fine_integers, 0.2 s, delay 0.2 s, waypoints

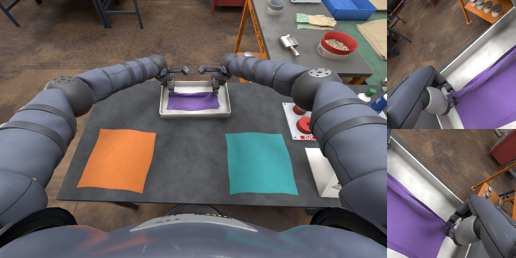R 688 -106 878, -21 -1 -98, 97 14 -21, 0, tips 15 35 124, 17 50 125, 7 45 63, -10 43 56, -22 42 51. L 682 105 877, -20 -1 -98, -98 9 20, 0, tips 16 -39 123, 16 -54 124, 7 -45 63, -10 -43 56, -22 -41 51. Base. Head 0 60. Camera 117 0 1504, 50 0 -87, 0 -100 0
68753,-10589,87793,-19486,-22553,2111,0,1459,3534,12381,1720,4951,12491,667,4510,6277,-1008,4302,5601,-2189,4210,5094,68239,10504,87749,20079,-22048,-1978,0,1568,-3886,12343,1646,-5382,12433,676,-4484,6298,-1006,-4275,5579,-2164,-4134,5105,0,0,0,-7,10486

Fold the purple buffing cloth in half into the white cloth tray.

69324,-10574,87773,-19540,-22620,2027,0,1561,3483,12282,1626,5707,12392,667,4395,7047,-1006,4087,6223,-2131,3998,5556,68749,10520,87782,20082,-22047,-1981,0,1510,-3485,12294,1573,-5882,12390,675,-4282,6917,-1005,-4122,6198,-2065,-4034,5605,7,0,9,-7,10469
